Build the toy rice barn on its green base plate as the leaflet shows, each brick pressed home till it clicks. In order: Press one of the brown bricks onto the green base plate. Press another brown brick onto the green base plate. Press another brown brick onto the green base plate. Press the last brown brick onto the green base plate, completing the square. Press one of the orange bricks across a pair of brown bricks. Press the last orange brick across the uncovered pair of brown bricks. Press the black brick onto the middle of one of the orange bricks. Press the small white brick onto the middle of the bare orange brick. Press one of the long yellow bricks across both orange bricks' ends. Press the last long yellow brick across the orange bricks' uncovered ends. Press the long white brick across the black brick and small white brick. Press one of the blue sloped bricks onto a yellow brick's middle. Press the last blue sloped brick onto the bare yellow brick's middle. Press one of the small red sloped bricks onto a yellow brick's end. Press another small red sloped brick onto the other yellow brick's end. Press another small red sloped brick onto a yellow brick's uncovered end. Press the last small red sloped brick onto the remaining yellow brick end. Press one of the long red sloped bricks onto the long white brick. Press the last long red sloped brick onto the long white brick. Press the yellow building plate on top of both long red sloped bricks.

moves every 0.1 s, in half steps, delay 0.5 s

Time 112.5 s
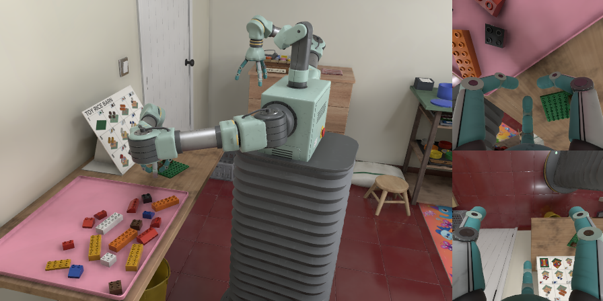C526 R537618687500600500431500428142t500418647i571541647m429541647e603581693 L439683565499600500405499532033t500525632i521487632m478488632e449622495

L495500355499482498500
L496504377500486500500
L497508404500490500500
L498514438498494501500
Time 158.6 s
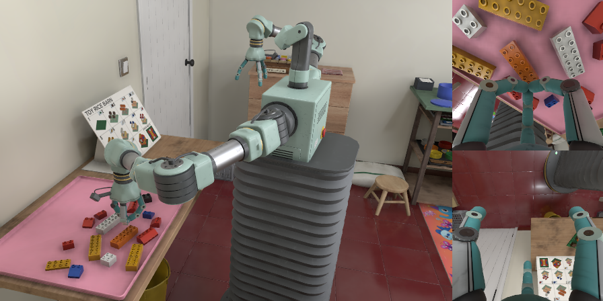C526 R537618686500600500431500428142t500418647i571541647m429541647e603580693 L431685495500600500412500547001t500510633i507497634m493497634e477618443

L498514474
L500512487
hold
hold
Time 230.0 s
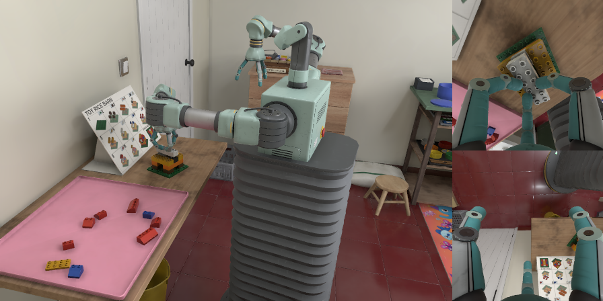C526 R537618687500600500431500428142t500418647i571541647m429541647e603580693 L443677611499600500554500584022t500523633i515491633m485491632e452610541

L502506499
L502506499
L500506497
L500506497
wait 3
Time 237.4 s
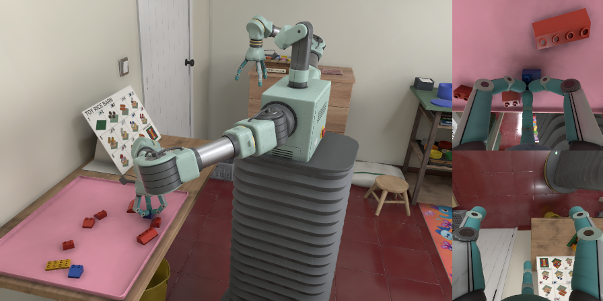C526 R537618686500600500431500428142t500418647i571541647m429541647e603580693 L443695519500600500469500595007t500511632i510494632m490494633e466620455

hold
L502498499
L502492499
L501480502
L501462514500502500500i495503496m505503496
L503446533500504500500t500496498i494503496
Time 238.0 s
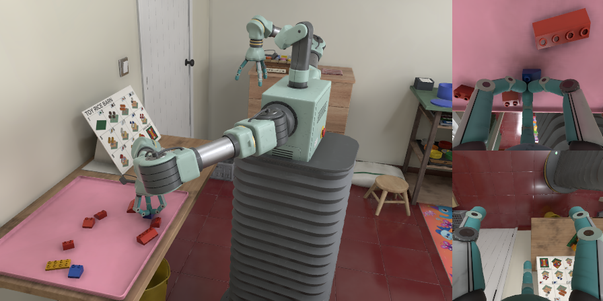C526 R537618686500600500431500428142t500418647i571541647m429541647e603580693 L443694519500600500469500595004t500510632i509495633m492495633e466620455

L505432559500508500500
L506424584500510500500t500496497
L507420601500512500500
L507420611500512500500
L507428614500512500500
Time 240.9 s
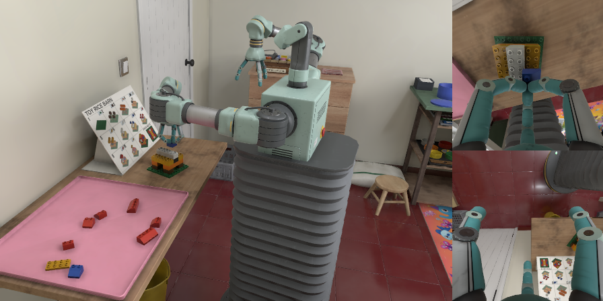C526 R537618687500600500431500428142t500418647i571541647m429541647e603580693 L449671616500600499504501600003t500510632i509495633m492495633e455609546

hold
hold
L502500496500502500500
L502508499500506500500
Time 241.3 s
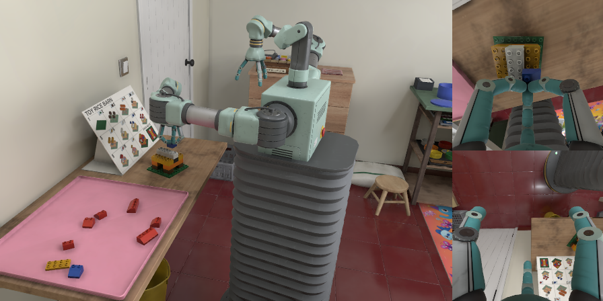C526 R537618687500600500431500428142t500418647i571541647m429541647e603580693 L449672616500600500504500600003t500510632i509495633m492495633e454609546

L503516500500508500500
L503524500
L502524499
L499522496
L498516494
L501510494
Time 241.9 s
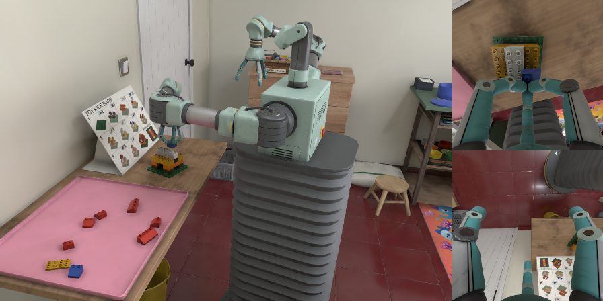C526 R537618687500600500431500428142t500418647i571541647m429541647e603580693 L449672616500600500505500600003t500510632i509495633m492495633e455609546

L502508496
L503506498
L502506496
hold
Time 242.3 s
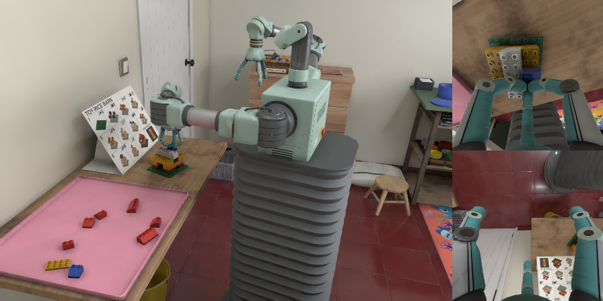C526 R537618687500600500431500428142t500418647i571541647m429541647e603580693 L449677617500600500508500600003t500510632i509495633m492495633e455612547

L500502497t500495496i493505495m506504495
Lm507504494
Lt500494496i492505494
hold
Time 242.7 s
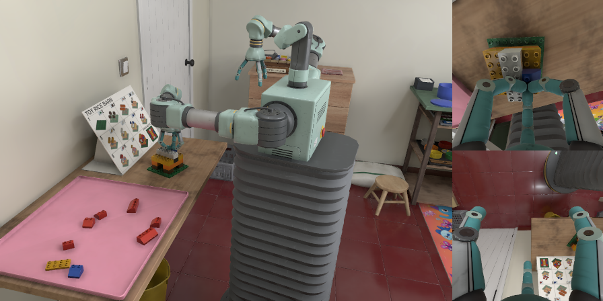C526 R537618687500600500431500428142t500418647i571541647m429541647e603580693 L449679617500600500508500600004t500509632i509494633m492495633e455613546

hold
L500502497t500497498i496503497m504502497
Lt500501500i500501500m501500500
Lt500502500i501499500m499499500
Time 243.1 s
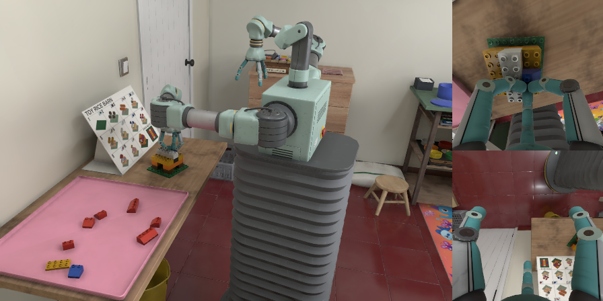C526 R537618687500600500431500428142t500418647i571541647m429541647e603580693 L449679617500600500508500600004t500509632i509494632m492495632e455613546

L502498499t500503500i503498500m497498500
L502492499t500503500
L502484499t500496501i501500501m499500501
L501482502t500496501i501500501m500500501
L500486507t500495500m500500501
L497494512t500495500
L497500515t500495496i493504495m507504495
L497506510t500497500i497502500m503502500
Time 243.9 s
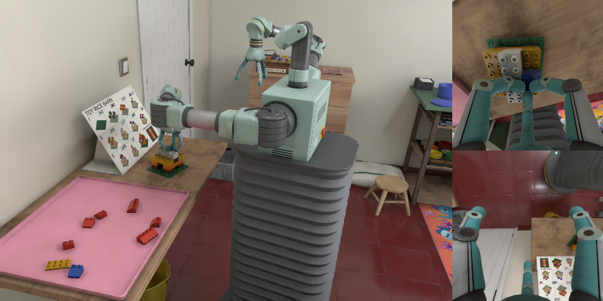C526 R537618687500600500431500428142t500418647i571541647m429541647e603580693 L448679617500600500508500600009t500512632i511493632m489494632e455613547

L501510504i496502500m504503500
L502514499i497502501m503502501
L502516496i496503500m505503499
L504524495m505503499
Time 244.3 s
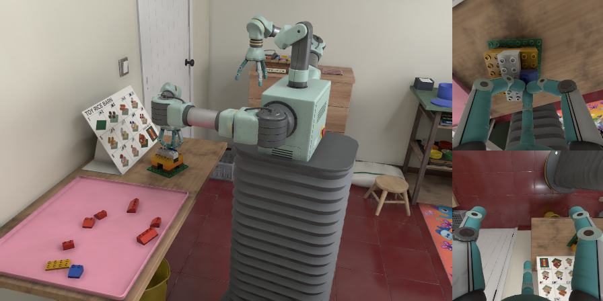C526 R537618687500600500431500428142t500418647i571541647m429541647e603580693 L448677618500600500508500600005t500506633i511493633m489494633e455612548

L504530495i497502501
L503532498i498501500m503501498
L502536496t500497498i498501500m505501497
Li498501500m504501497
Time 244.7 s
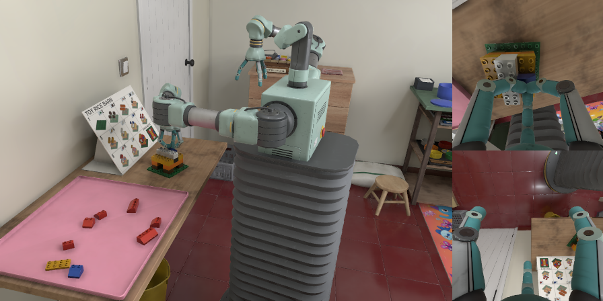C526 R537618687500600500431500428142t500418647i571541647m429541647e603580693 L448678620500600500508500600000t500505633i508495632m492496634e456613550

L504534495t500498499m504501498
Lm504500498
hold
Lt500499499
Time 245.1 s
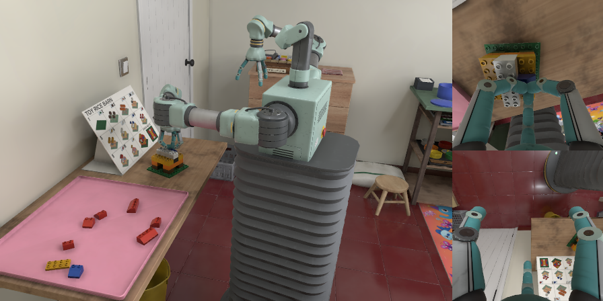C526 R537618686500600500431500428142t500418647i571541647m429541647e603580693 L448679620499600500508500600000t500506633i507495631m492497633e456614550

L505528494t500499500m504499499
L505514494m503499499
L505500494t500499500
L505490494t500502500i500501503m501497499
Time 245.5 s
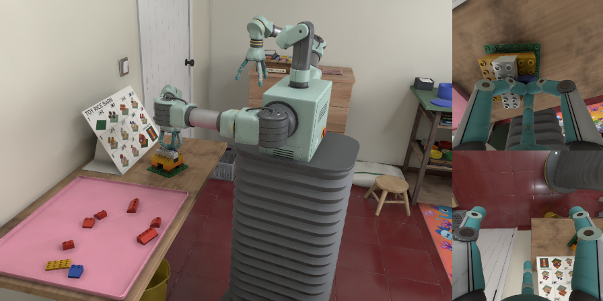C526 R537618686500600500431500428142t500418647i571541647m429541647e603580693 L447680620498600500508500600000t500505631i507494628m492497632e457614550

L505482494t500506501i503500503m497495500
L503478488t500512501i507497503m493493501
L499474476m493495501
L491474446500496500500t500506500i505497501
L483474415500492500500m498500500
L474480381500488500500t500499500
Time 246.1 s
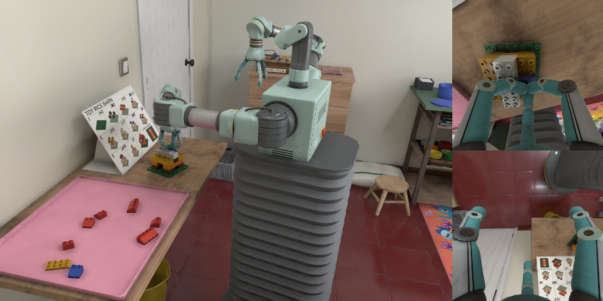C526 R536618687500600500431500428142t500418647i571541647m429541647e603580693 L447680620499600500508501600000t500507632i507495630m492496632e457613550

L469488358502486499500e465500366
L465496343500486500500e472506352
L466498337500486500500
L467498336500486500500t500499500m501501500
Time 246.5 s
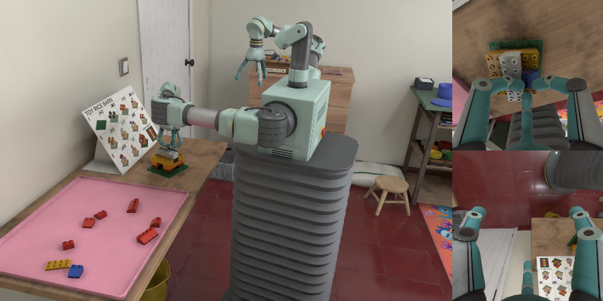C526 R537618687500600500431500428142t500418647i571541647m429541647e603580693 L447676617500600500507500600017t500518633i513493633m486490633e455611547

L467498336500484500500
L466498337499484498500
L466498337499484498500
L466498337499486498500
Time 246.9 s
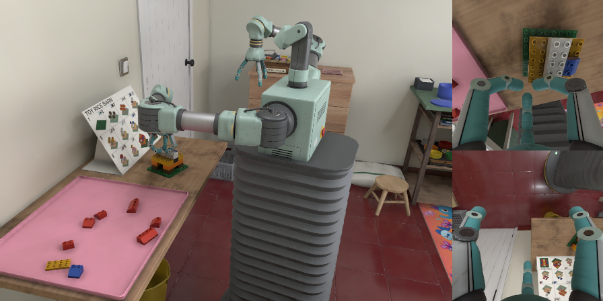C526 R537618687500600500431500428142t500418647i571541647m429541647e603580693 L441674595500600500500500600018t500517633i514492633m485491633e448610525

L466498337500486500500
L466498337500484500500
L466498337500484500500
L466498337498484501500
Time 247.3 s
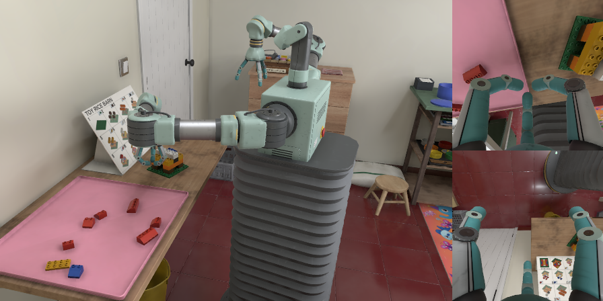C526 R537618687500600500431500428142t500418647i571541647m429541647e603581693 L435674568499600500491500600016t500516633i514492633m486491633e448610498

L466498337498484501500
L466498337498484501500
L466498337499486498500
L466498337499486498500
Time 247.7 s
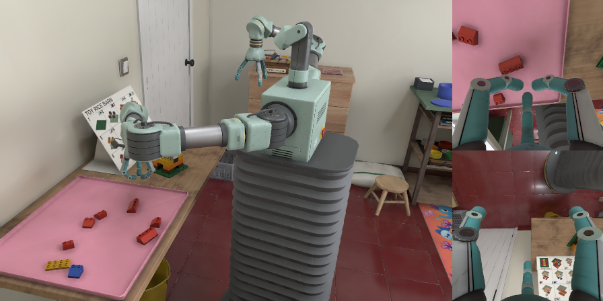C526 R537618687500600500431500428142t500418647i571541647m429541647e603581693 L428674540500600501482499598016t500516633i514492633m486492633e454609475

L466498337500486500500
L467508339498484501500
L467520339498484501500
L469534345498484501500
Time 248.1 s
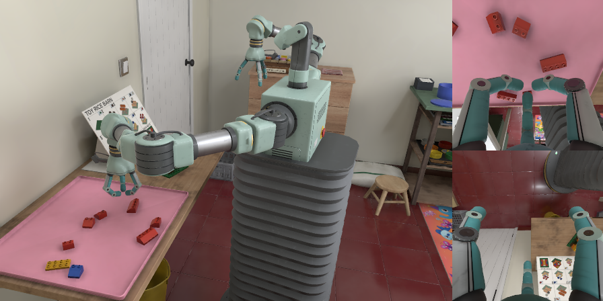C526 R537618686500600500431500428142t500418647i571541647m429541647e603581693 L422674513499600500473500596016t500516633i514492633m486492633e464609457

L469542352498486501500
L475544375498488501500
L480542402498492501500
L488534439498494501500
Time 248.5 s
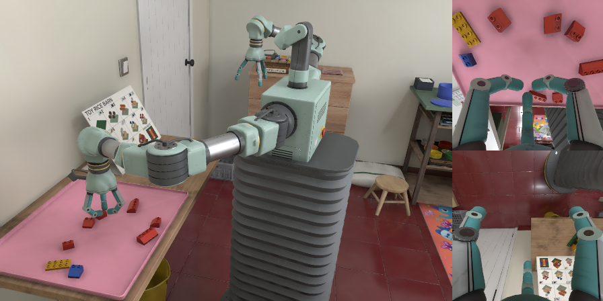C526 R537618686500600500431500428142t500418647i571541647m429541647e603581693 L415674485500600501465499594016t500516633i514492633m486492633e473609446

L493526465
L499514486
L502508496
hold
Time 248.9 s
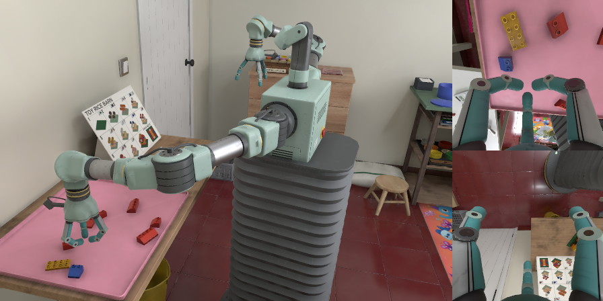C526 R537618686500600500431500428142t500418647i571541647m429541647e603581693 L409681460500600500457500590016t500516633i514492633m486492633e476612443

hold
hold
hold
hold
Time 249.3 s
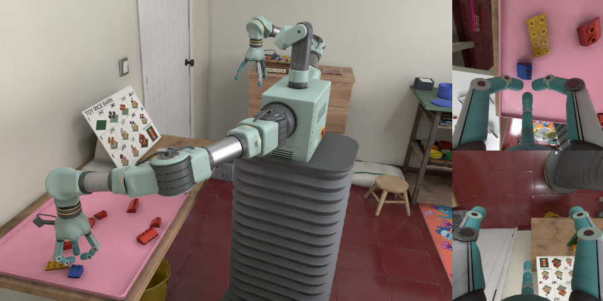C526 R536618686500600500431500428142t500418647i571541647m429541647e603580693 L406687451500600500454500589016t500516633i514492633m486492633e476614444

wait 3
L501502502
L501514502
L501526502
L501534502
L501530502
L501522502
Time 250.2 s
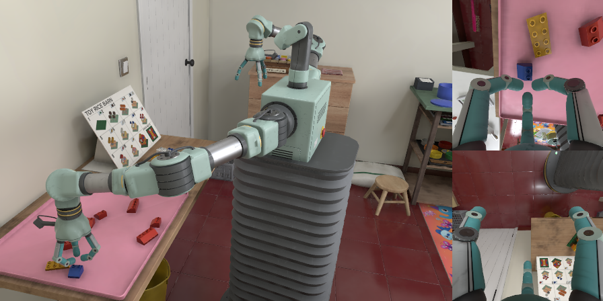C526 R537618686500600500431500428142t500418647i571541647m429541647e603580693 L407687452500600499454500589016t500516633i514492633m486492633e476614444

L503510500t500495500i496502500m504503500
L503504500
Lt500495500i496502500m504503500
Lt500495500i495503500m505503500
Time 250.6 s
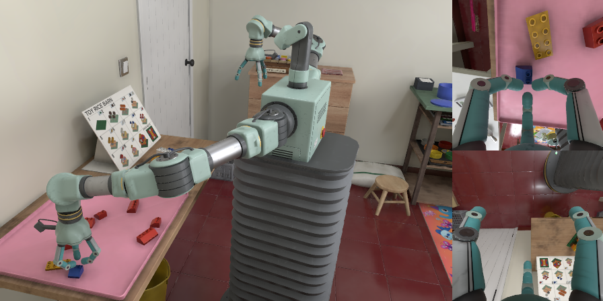C526 R537618686500600500431500428142t500418647i571541647m429541647e603580693 L406690452500600500454500589016t500516633i514492633m486492633e475615445

Lt500495500m501500500
Lt500501500i498501500
Lt500498498i497502497m504502497
Lt500497496i496503495m505503496
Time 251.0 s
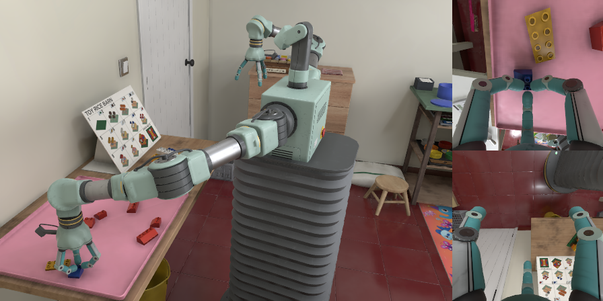C526 R536618686500600500431500428142t500418647i571541647m429541647e603580693 L406695452500600499454500589010t500513633i512493633m488493633e474617445

Lt500497497i496503496
Lt500497498i496503497
Li495503497m505503497
Lt500496498
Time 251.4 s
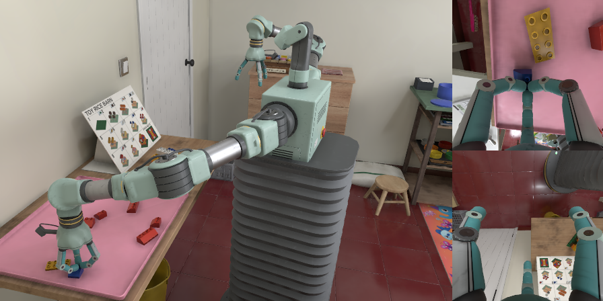C526 R537618686500600500431500428142t500418647i571541647m429541647e603580693 L406694452499600500454500589005t500510634i509494634m490494633e474617445

Lt500495498i494504496m506504496
Lt500495497i493504495m507504495
L504494502t500494497i492505495
L504486505t500494496i492505494m508505494
L509470521500502500500
L513452546500506500500t500496497i494504496m506504496
L519436584500508500500
L526426619500512500500
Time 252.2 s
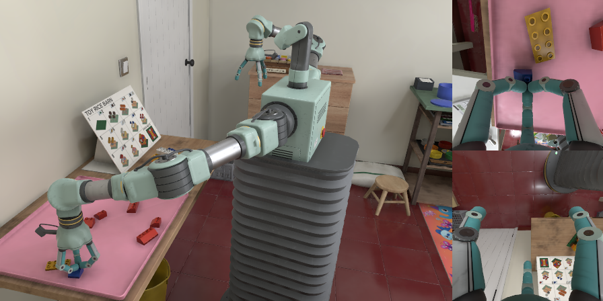C526 R537618686500600500431500428142t500418647i571541647m429541647e603580693 L406694452500600499454500589004t500509632i509494632m491495632e474617445

L531420645500514500500
L535418660502516499500
L537424663502516499500
L538434665502516499500t500495497i493504495m507504495
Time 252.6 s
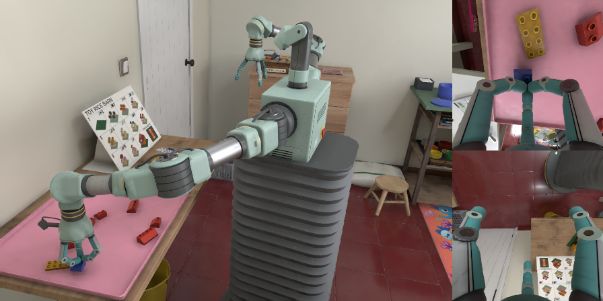C526 R536618686500600500431501428142t500418647i571541647m429541647e603580693 L408690456500600499456500590004t500509632i509495633m491495632e475615444

L537448663500514500500t500494496i492505494m508504494
L538466665500514500500t500496497i494504495m506503496
L537480663500516500500
L538492665502516499500
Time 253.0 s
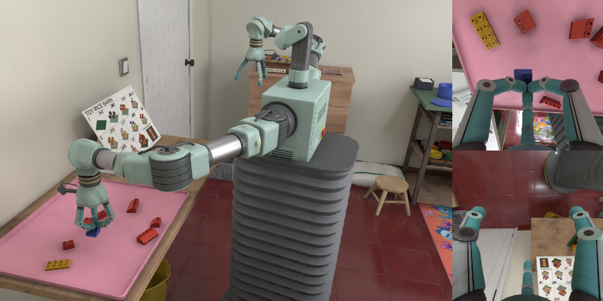C526 R537618686500600500431500428142t500418647i571541647m429541647e603580693 L413677481499600500464500593004t500509632i509495633m491495632e475611445

L537496663502516499500e435494606
L538498665502516499500
L537496663500516500500
L537498663502516499500
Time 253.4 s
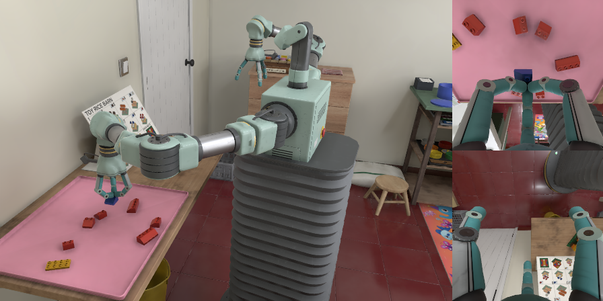C526 R537618686500600500431500428142t500418647i571541647m429541647e603580693 L419669509499600499472501596004t500509632i509495633m491495632e467608453

L537498663502516499500
L537498663503516500500
L537498663501516502500
L537498663501516502500
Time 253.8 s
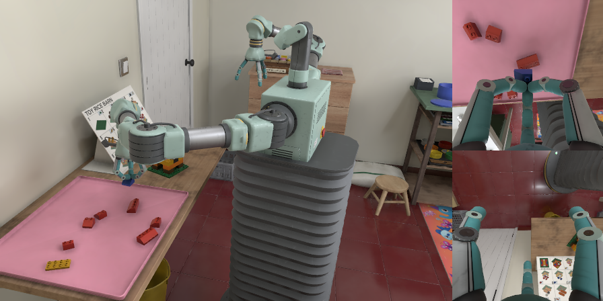C526 R537618686500600500431500428142t500418647i571541647m429541647e603580693 L426668537500600499481501598004t500509632i509495633m491495632e456607470

L536498659500514500500
L534498653502514499500
L531500635503512500500
L527504610503512500500
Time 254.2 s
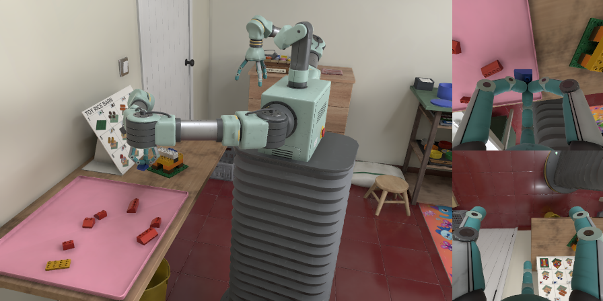C526 R537618687500600500431500428142t500418647i571541647m429541647e603581693 L432668565500600499491501600004t500509632i509495633m491495632e449607493

L520512578501508502500
L511516544
L506516521501502502500
L502510503
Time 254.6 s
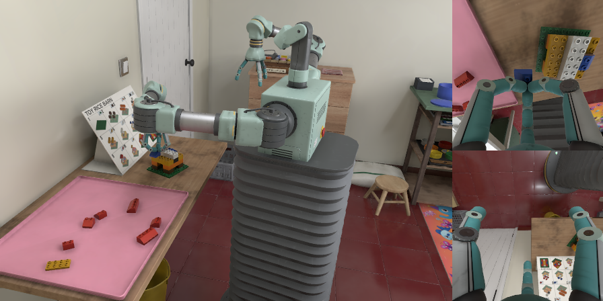C526 R537618687500600500431500428142t500418647i571541647m429541647e603581693 L439668592500600499499501600004t500509632i509495633m491495632e448607520

L502506499
hold
hold
hold
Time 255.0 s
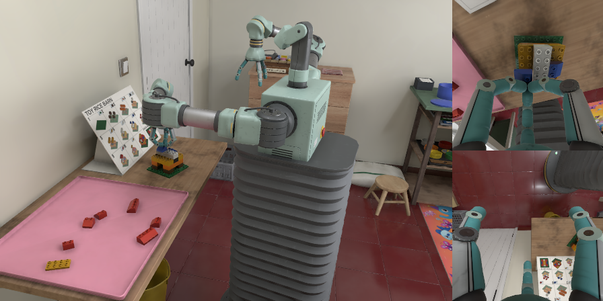C526 R537618687500600500431500428142t500418647i571541647m429541647e603580693 L442671606500600499504501600004t500509632i509495633m491495632e451608535

hold
hold
L501496494
hold
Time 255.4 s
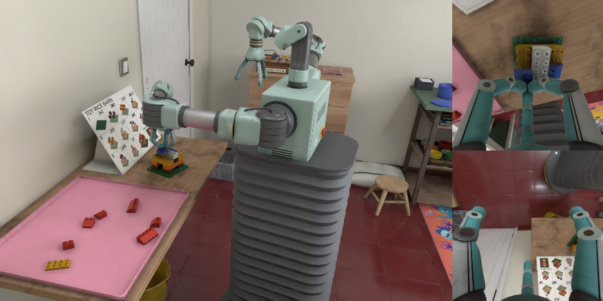C526 R537618687500600500431500428142t500418647i571541647m429541647e603580693 L442672606500600500504500600004t500509632i509495633m491495632e451609536

L501496494
hold
hold
hold
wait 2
